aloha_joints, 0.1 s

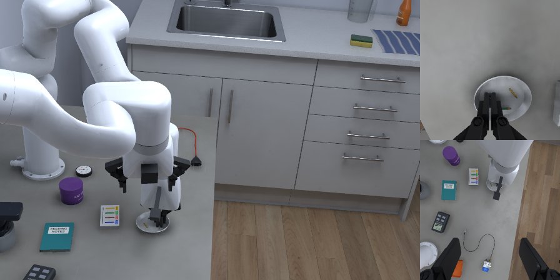R joints 30 -26 -8 135 17 65 -79, 383 -138 1089, -1 35 -94, 100 8 1, 89. L joints 50 16 -14 135 8 30 -68, 416 71 829, 0 0 -100, -99 15 0, 3. Camera 401 -1117 1787, 9 85 -51, 100 -7 7
[0.877, 0.280, -0.240, 2.357, 0.132, 0.516, -1.190, 0.03, 0.516, -0.459, -0.145, 2.362, 0.303, 1.129, -1.384, 1.00]

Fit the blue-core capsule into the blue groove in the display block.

[0.878, 0.274, -0.241, 2.357, 0.129, 0.521, -1.188, 0.00, 0.516, -0.459, -0.145, 2.362, 0.302, 1.129, -1.384, 1.00]
